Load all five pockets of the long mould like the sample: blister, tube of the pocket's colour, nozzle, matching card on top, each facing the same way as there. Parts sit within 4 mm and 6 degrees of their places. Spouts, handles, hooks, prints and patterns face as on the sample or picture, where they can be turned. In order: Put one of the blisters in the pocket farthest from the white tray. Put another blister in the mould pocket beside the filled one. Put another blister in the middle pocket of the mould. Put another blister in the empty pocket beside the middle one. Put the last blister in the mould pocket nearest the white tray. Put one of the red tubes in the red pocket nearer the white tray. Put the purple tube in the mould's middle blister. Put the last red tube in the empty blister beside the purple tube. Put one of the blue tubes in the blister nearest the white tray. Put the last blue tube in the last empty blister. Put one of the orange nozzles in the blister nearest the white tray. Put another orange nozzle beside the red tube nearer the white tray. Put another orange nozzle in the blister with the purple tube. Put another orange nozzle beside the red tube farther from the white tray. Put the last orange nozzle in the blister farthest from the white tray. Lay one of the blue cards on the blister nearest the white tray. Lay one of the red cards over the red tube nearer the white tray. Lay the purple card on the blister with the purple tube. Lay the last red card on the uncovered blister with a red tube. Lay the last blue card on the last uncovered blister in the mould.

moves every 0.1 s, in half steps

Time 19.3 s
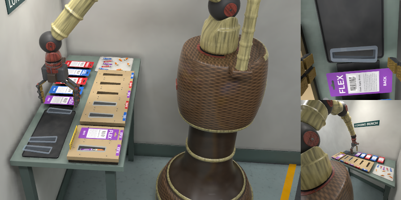C533 R409700555501600500401501511132e485559575

R492518500
R500504502
hold
hold
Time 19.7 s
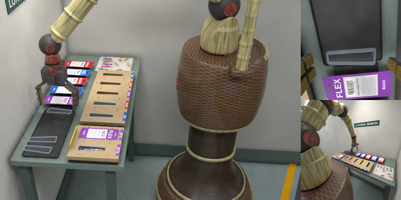C533 R409702555500600500401500511132e484562575

R502502502
R500506502
R502512502
R502516502
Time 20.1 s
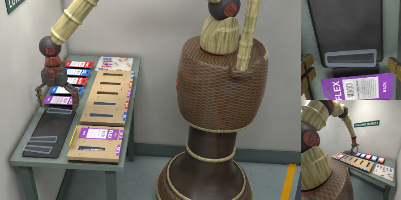C533 R408704555500600500401500511132e484563575

R502514502
R502508502
hold
hold
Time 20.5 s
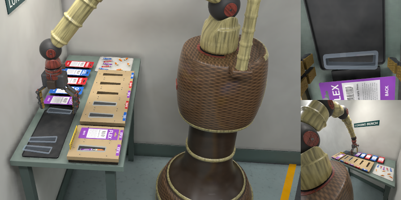C533 R408707555500600500401500511132e483565575

R502496500500500500469
hold
R502496502
hold
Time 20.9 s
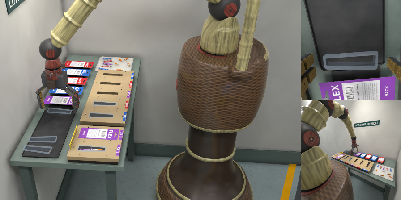C533 R408707555500600500401500511129e483565575

hold
hold
hold
hold
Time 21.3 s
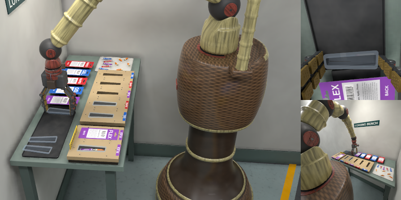C533 R408706555500600500401500511103e483565575

hold
hold
R502490502
R504482502
R512464506
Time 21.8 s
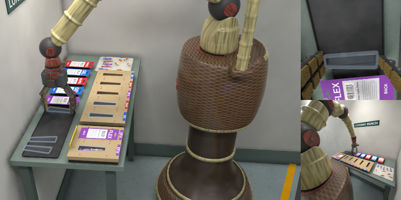C533 R409704555500600500401500511103e483564575

R524448515500498500500
R541432529
R561432542500498500500
R574444550500496500500
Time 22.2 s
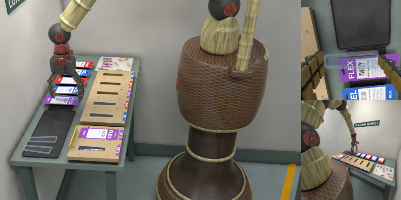C533 R419692562499600500400499509103e491550579

R586460557
R590478559500496498500
R588490559
R586500559500496498500
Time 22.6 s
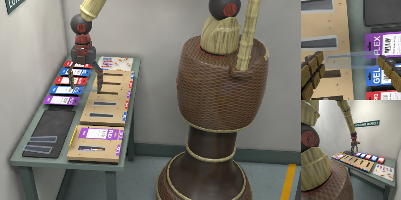C533 R437688574499600500400499507103e501537585

R584504557
R576514550500498498500
R565524544500498498500
R549534534
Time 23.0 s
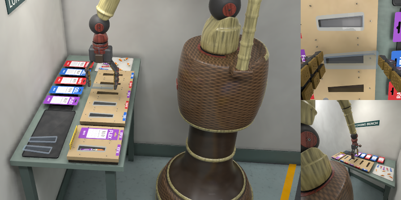C533 R452692584500600499400500505103e507533591

R533536523
R520528513502498500500
R512514506
R506504502500500500500
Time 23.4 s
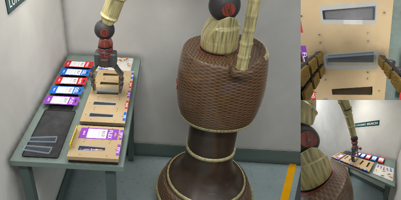C533 R456698586500600500400500504103e505536592

hold
hold
hold
hold
R502500504
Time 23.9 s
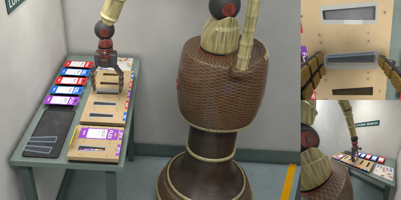C533 R456698586500600500400500504103e505537592

R502502506
R502506504
R502508502
R502508502
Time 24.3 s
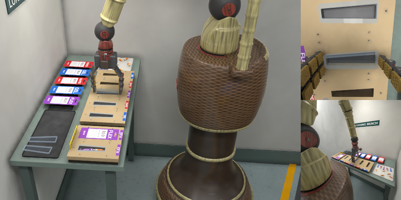C533 R456700587500600500400500504103e504538592

R502506502
R502504502
R502502502500500500508
R502496502
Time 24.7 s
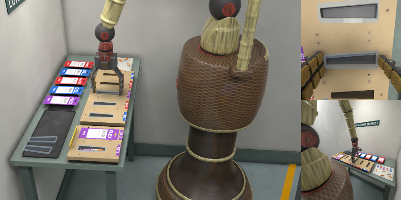C533 R456701587500600500400500504103e503539592

hold
hold
hold
hold
hold
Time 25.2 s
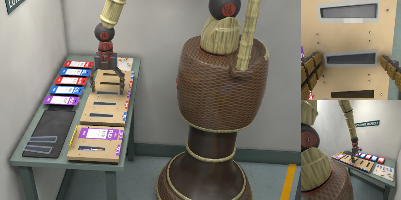C533 R456701587500600500400500504111e503539592

R500488498500500500504
R496478490
R485458472
R474446451
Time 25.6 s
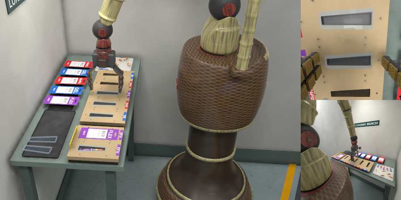C533 R453695582500600500400500504116e505536591

R458448431500502500500
R449462414
R443480406498502500500
R443492404498502500500
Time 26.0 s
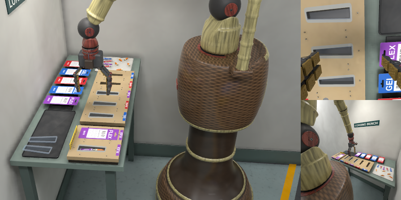C533 R442689564500600500400500506115e504536582

R445496406
R445496406498502502500
R445496404498504502500
R445498404
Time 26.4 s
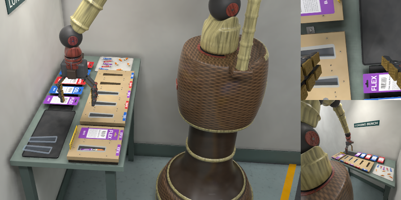C533 R430689542501600500400501508115e499543571

R443498404
R443496406498502502500
R445496406
R445496406498502502500
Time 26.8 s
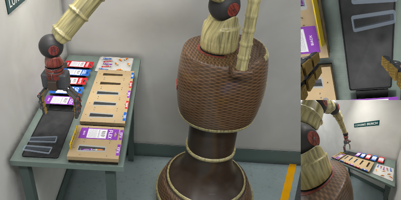C533 R417689521501600500400501509115e493554560

R445498404
R445500406498502502500
R451512416
R458524429498502502500
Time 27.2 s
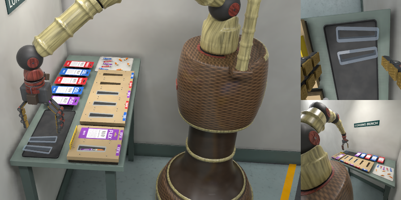C533 R406691502501600500401501511115e488571549

R470536447
R479540463
R489532482
R496518494
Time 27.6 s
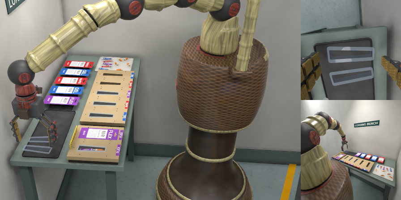C533 R401699494501600500401501511115e484587544

hold
hold
hold
hold
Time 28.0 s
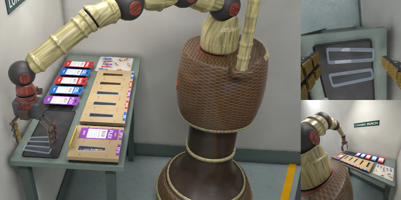C533 R401700494500600500401500511115e484587544

R502504502500502500500
R502514500
R504522502
R504524502
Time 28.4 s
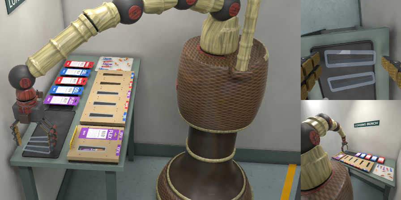C533 R401704494500600500401500512115e484591544

R502518502
R504510502
hold
hold
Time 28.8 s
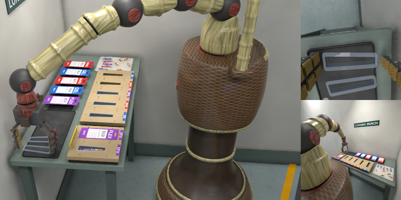C533 R401706494500600500401500512115e484593544

hold
R502496504500500500486
hold
hold
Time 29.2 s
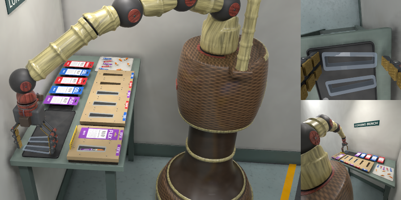C533 R401706494500600500401500512115e484593544

hold
hold
hold
hold
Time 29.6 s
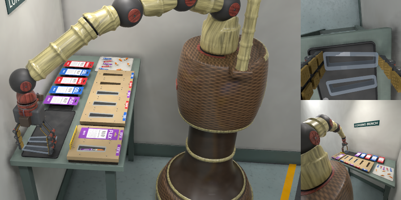C533 R401706494500600500401500512104e484593544

hold
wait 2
R504488502
R506478504500502502500
R510458514500510502500
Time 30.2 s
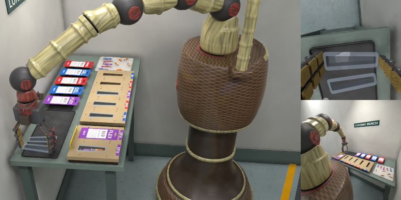C533 R401704494500600500401500513103e484591544

R515440528500520500500
R524428551500536500500
R536430571500552500500
R545446585500564500500
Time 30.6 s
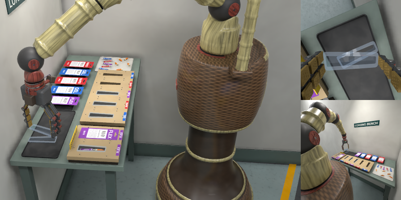C533 R407691506499600499410499543103e487571550

R547466592500570498500
R549484594500572498500
R547492594502572498500
R549496596502572498500
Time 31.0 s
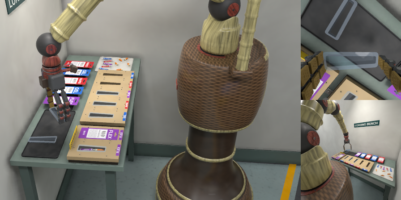C533 R417688526499600500445500583103e493555560

R549496596500572498500
R549496596500572498500
R547496596502572498500
R547496596502572498500
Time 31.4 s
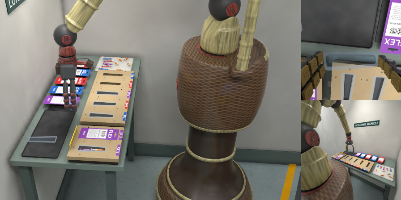C533 R427688546499600499496500600103e497545571

R547496594502572498500
R549496594500572500500
R549498596500572500500
R547496596502572498500
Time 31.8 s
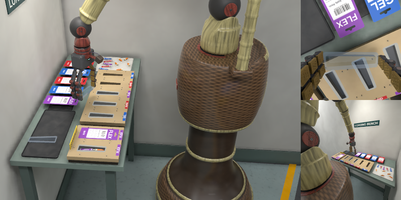C533 R437688567499600499549501587103e502538582

R547496594502572498500
R547498594502572498500
R547498594502570500500
R547496594502570500500
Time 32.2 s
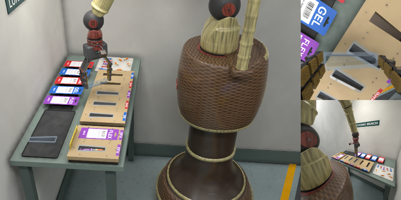C533 R447688587499600499587501549103e506533592

R547500592502568498500
R541510583500562498500
R536524571502554500500
R528534555502542500500
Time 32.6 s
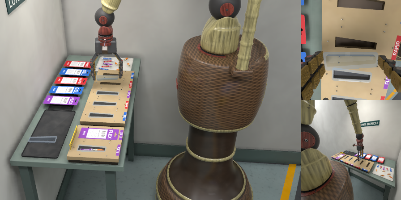C533 R455692604499600499600501507103e508532602

R519538539502530500500
R513530522502516500500
R508518510502506500500
R502504504500502500500
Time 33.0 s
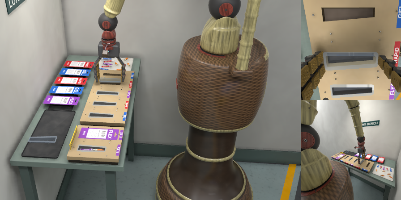C533 R457698608500600500600500495103e506536605

hold
hold
hold
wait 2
R502498498
